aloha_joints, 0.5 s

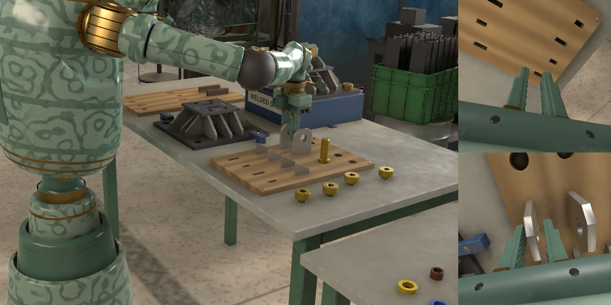R joints 81 40 -80 79 110 -104 -108, 561 -259 873, 0 0 -100, 0 -100 0, 24. L joints 68 69 -52 114 131 -130 14, 431 362 985, 0 1 -100, -96 -27 0, 18. Torso joints 304. Base. Camera -393 -1426 1376, 51 79 -35, 84 -54 2
[1.194, 1.196, -0.907, 1.989, 2.283, -2.270, 0.245, 0.16, 1.411, 0.691, -1.403, 1.387, 1.913, -1.810, -1.891, 0.22, 0.304, 0.000, 0.000, 0.000]

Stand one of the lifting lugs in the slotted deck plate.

[1.194, 1.196, -0.907, 1.989, 2.282, -2.269, 0.245, 0.16, 1.419, 0.692, -1.404, 1.393, 1.923, -1.819, -1.881, 0.00, 0.305, 0.000, 0.000, 0.000]
